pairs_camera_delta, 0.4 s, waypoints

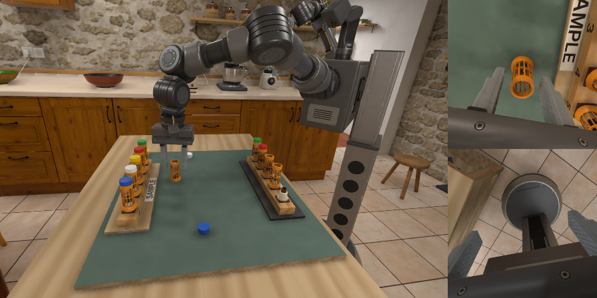R 275 -378 1149, -5 92 38, 58 -29 76, 110. L -146 47 691, -5 92 38, -100 -5 -1, 44. Base. Camera 1222, 5 -92 -38

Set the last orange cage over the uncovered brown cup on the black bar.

R: position x=+0 y=+0 z=+0 | L: position x=+1 y=-2 z=-1 rotation rx=-0.1 ry=+0.0 rz=+0.1 grip=-22 | base forward=+0 left=+0 turn_left=+0.0
